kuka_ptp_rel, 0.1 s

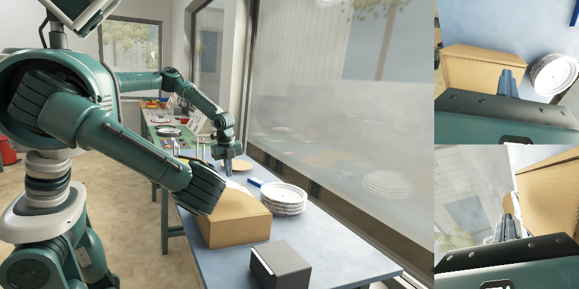R joints 61 21 -108 115 -20 -98 14, 464 -33 188, 97 0 -25, -25 0 -97, 0. L joints 98 20 -121 82 93 -59 -28, 545 107 158, 17 1 -99, 99 0 17, 0. Torso joints 486. Base. Camera 184 -757 527, 32 91 -26, 95 -32 6

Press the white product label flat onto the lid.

R: PTP_REL {A1 -0.95, A2 -2.03, A3 0.21, A4 -2.51, A5 -0.18, A6 0.00, A7 0.14}
R: GRIP(0.0)
L: PTP_REL {A1 -0.01, A2 0.00, A3 0.01, A4 -0.05, A5 0.03, A6 -0.01, A7 -0.06}
L: GRIP(0.3)
